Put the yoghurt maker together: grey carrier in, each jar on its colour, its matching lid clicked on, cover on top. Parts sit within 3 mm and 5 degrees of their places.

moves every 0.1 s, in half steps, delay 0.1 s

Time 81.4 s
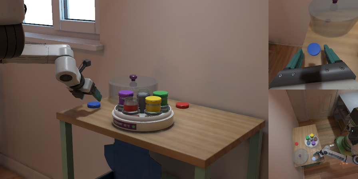C514 R458601620529564571592500462071e362543558

hold
hold
R503508506
R506518515
R509524521
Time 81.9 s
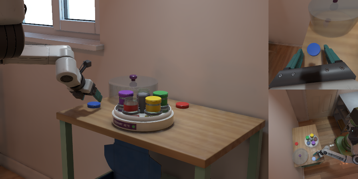C514 R458603620529564571592500462071e362544559

R509526523
R508522517
R505514511500500500472
R503506506
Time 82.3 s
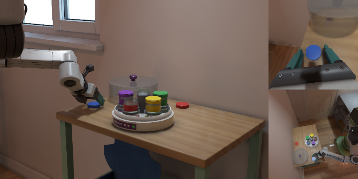C514 R460608624529564571592500462071e366546560

R501504504
hold
hold
hold
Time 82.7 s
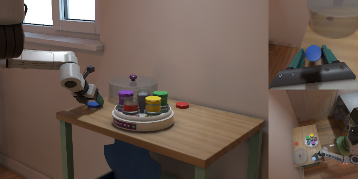C514 R460608625529564571592500462057e366547561

hold
hold
hold
R500480500
R504458497
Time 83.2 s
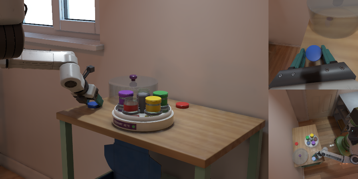C514 R460608625529564571592500462055e366547561

R524438487500504500500
R548432472500508500500
R572436458500510500500
R585448448500514500500e545484530
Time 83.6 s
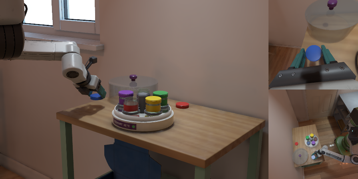C514 R465597622531564570591500459055e368540563

R592454443500518500500
R592454443500520500500
R594454443500522500500
R594456443500522500500e562502524
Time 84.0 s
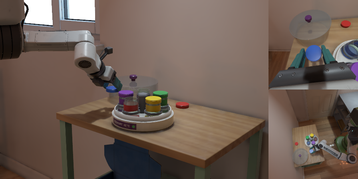C514 R484587611539564566586500449055e378536570

R594454443500520498500e562518520
R589458445500518498500e570508519
R579468451502514500500e568496518
R565486460500510500500e563496514
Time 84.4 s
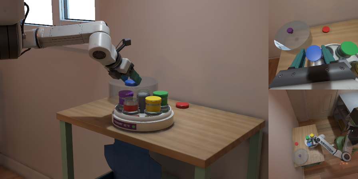C514 R503578599549564559577500437055e392536575

R539506477
R513518492
R500518498
R500510500
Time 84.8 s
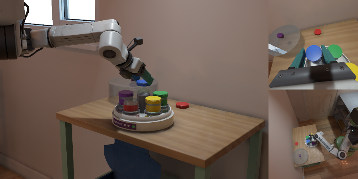C514 R512578594551564557575500433055e401537577

R500504500
hold
hold
hold
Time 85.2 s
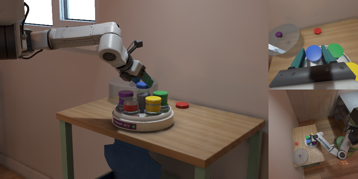C514 R512579594551564557575500433055e401538576

R500510500
R500520500
R500526500
R498526500
R498526500
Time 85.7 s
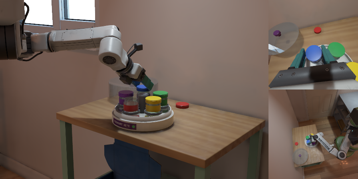C514 R512583594551564557575500433055e401540576

R500524500
R500524498
hold
hold
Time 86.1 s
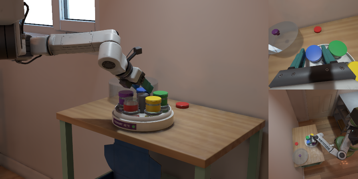C514 R512585594552563558574500433055e400542575

hold
R500510500
R500504500498500504510
R500502500498500502508
R500502500498500502500
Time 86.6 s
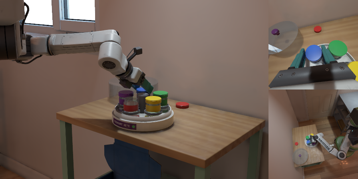C514 R512585594552563558574500433055e400542576

hold
hold
hold
R500496500
R502482500
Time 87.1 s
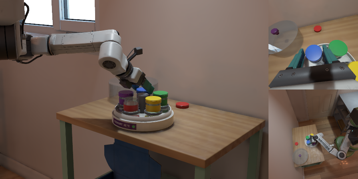C514 R512586594551564557574500433063e401542576

R507470505
R532470520
R558484537500502502509
R575504548498504502500
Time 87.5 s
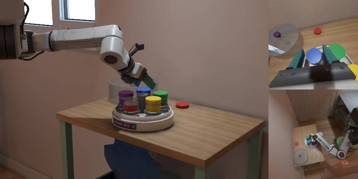C514 R515581596551564557574500433063e403539577

R580522552498504502500
R584534555498504502500
R584536555498504502500
R580540554498504500500
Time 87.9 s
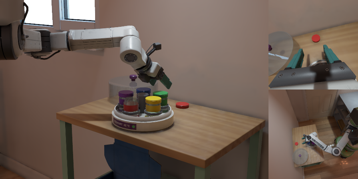C514 R529583605551566555573500432068e419539577

R574548551500504500500
R553556541
R533556530
R516544520
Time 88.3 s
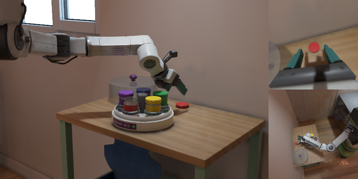C514 R547594617552567553571500430072e435543575

R507530509
R504516502
R500510502
hold
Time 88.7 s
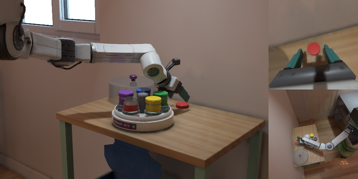C514 R549601619553567553571500429072e438546573

hold
hold
R507508507
R513518512
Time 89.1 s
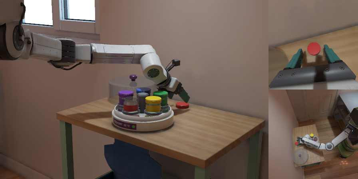C514 R549602620553567553571500429072e438547573

R516526516
R516524516
R514520514
R511514509500500500472
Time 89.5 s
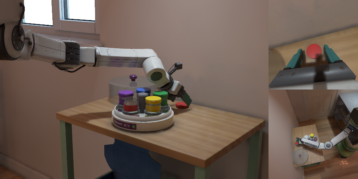C514 R552606623552567553571500430072e443548571

R503508506
R502504502
R502500500
hold
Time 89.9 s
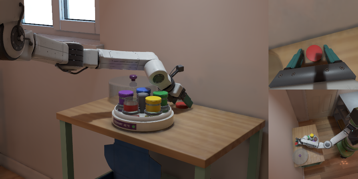C514 R554608624552567553571500430066e446549570

hold
hold
hold
hold
R500482500
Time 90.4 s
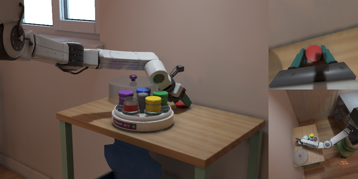C514 R554608624552567553571500430055e446549570

R500460500
R498430498
R493412491
R482402480
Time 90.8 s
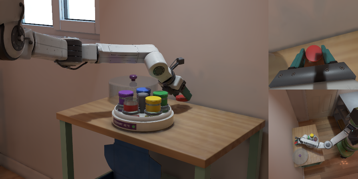C514 R554598624553567553571500430055e444546572

R470408466500502500500e453450522
R456424450500504500500e435454522
R444442435498506500500e423470519
R435466423498508502500e418484514
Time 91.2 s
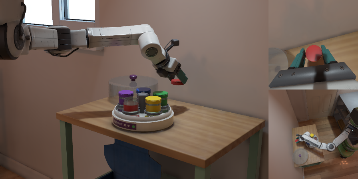C514 R546580616554566552570500428055e434536576

R429480419500510502500
R428490417500510500500
R430492417500510500500
R430494417498512500500
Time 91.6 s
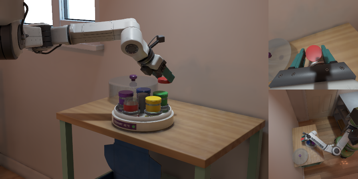C514 R532576599557566549565500424055e417534578

R430494417498512502500
R428494417498510502500
R428494415500510500500
R428494415500510500500
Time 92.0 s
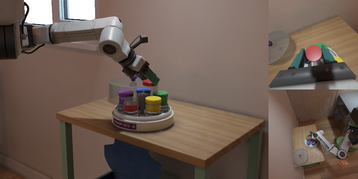C514 R517574582560567544559500419055e402533577

R432496417500508500500e443518485
R442506432498506502500e456526484
R456518448
R477524471500502500500
